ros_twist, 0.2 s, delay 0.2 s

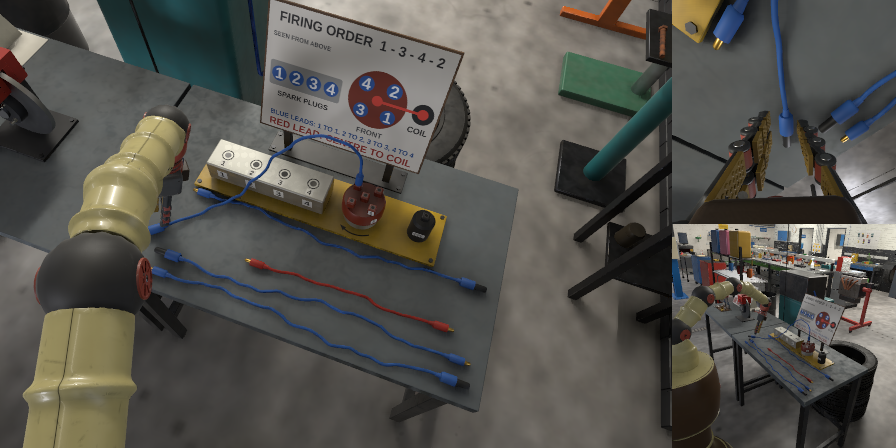R 659 432 66, -22 20 -96, -68 -73 0, 31. Base. Camera 323 -82 993, 46 13 -88, 39 -92 7

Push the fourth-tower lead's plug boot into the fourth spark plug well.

twist: {linear: {x: -0.017, y: 0.018, z: -0.079}, angular: {x: 0.00, y: 0.00, z: 0.00}}
gripper: {position: 0.031}
cmd_vel: {linear: {x: 0.000, y: 0.000}, angular: {z: 0.00}}
